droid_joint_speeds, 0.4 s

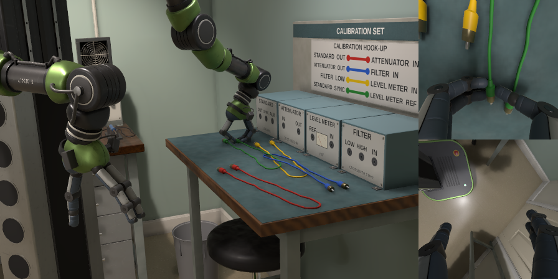R joints 5 -35 120 0 -112 0, 215 -233 927, 23 -2 -97, 97 -9 23, 126, tips 0 -75 146, 12 74 147, -12 74 147. L joints 70 23 44 -19 -103 -22, 181 634 840, -5 4 -100, -70 -71 0, 10, tips 0 18 128, 12 -9 130, -12 -9 131. Torso joints 816. Base. Camera 707 -903 1257, -37 90 -24, 93 37 -5

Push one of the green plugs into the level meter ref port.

[0.01, 0.00, 0.00, 0.00, 0.00, -0.01, 0.00, 0.000, 0.000, 0.000, 0.000, 0.000, 0.000, 0.000, 0.000, 0.000, 0.00, -0.01, 0.01, 0.00, -0.01, 0.00, 1.00, 0.000, -0.039, -0.022, 0.000, 0.016, -0.013, 0.000, 0.025, -0.014, 0.000, 0.000, 0.000, 0.000]
